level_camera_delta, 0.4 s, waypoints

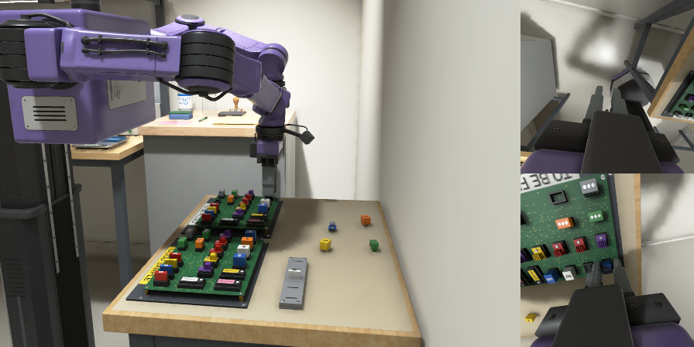R 19 316 1099, -2 100 1, 15 0 99, 24. L 36 230 1370, 1 100 0, -14 0 -99, 19. Base. Camera 357, 0 24 97, 100 1 0

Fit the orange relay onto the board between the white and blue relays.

R526478482499520498505 L500500500
